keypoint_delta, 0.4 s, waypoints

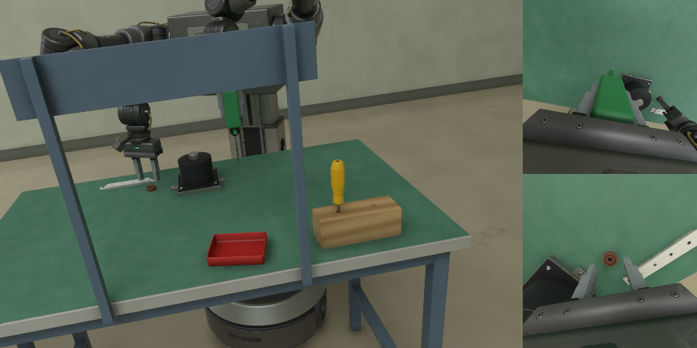R -409 529 1255, 0 100 0, -95 0 32, 48. L -117 333 1196, 0 100 0, -99 0 -17, 42. Base. Camera 575, -4 41 91, 99 10 0

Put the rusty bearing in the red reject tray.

R500531500 L500499500511500502488500499 B500500500
